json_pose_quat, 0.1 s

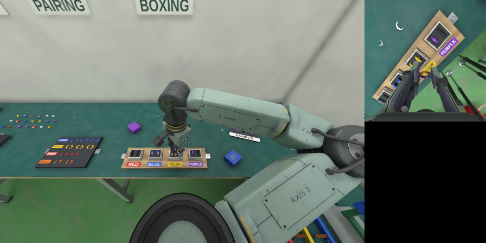R 495 18 86, 0 0 -100, -77 -64 0, 23. Base. Head 0 45. Camera 237 0 506, 71 0 -71, 0 -100 0
{"arm": {"position": [0.495, 0.018, 0.086], "rotation": [0.001, -0.906, 0.423, 0.000], "gripper": 0.023}, "base": [0.000, 0.000, 0.000], "head": [-0.002, 0.785]}

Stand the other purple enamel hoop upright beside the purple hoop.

{"arm": {"position": [0.506, -0.029, 0.086], "rotation": [-0.001, -0.830, 0.558, -0.001], "gripper": 0.021}}
